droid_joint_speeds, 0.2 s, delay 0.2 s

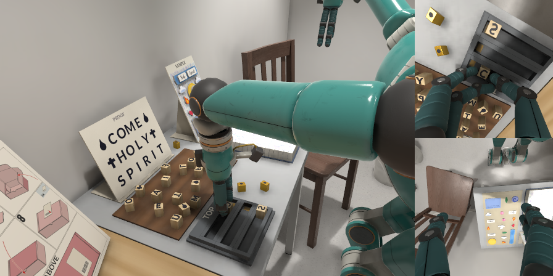R joints 154 90 -77 127 134 -104 -14, 328 -216 1043, 0 0 -100, 0 100 0, 126, tips 0 -75 146, 12 74 147, -12 74 147. L joints 144 114 -120 116 -76 78 141, 405 417 817, -3 -9 -100, -42 90 -7, 6, tips 0 19 145, 12 -19 147, -12 11 130. Torso joints 329. Base. Camera 195 842 1223, 43 -77 -47, -88 -47 -4

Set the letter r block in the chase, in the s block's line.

[0.00, 0.00, 0.00, 0.00, 0.00, 0.00, -0.01, 0.00, 0.000, 0.000, 0.000, 0.000, 0.000, 0.000, 0.000, 0.000, 0.000, -0.04, -0.43, 0.05, -0.10, 0.09, -0.10, -0.15, 0.95, 0.000, 0.000, 0.000, 0.000, 0.000, 0.000, 0.000, 0.000, 0.000, 0.000, 0.000, 0.000, 0.00]
